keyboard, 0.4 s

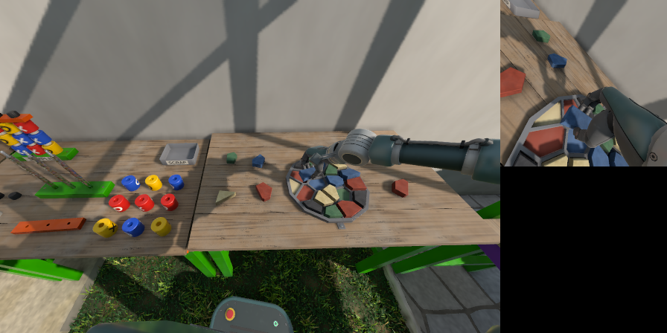R 221 475 404, 0 100 -2, -31 2 95, 30, tips 15 23 124, 24 69 125, 7 69 125, -10 43 56, -22 42 51. Base. Camera 551, 0 74 67, 100 0 0

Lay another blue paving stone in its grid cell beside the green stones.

> d41 f4 w43 q15 x15
